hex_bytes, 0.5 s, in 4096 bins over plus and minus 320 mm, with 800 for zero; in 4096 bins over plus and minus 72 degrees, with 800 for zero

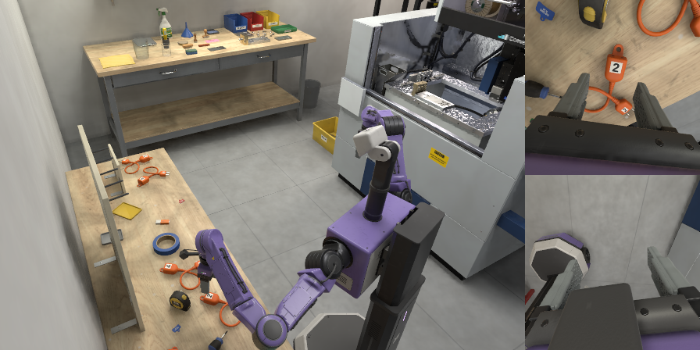R 544 1070 1693, 0 100 0, 70 0 72, 94. L -170 1122 891, -7 100 1, 27 1 96, 62. Base. Camera 1240, 1 59 81, 100 -2 0

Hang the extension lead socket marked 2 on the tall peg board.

8008008008008008000007F181E9AD7F37F37F3572800800800
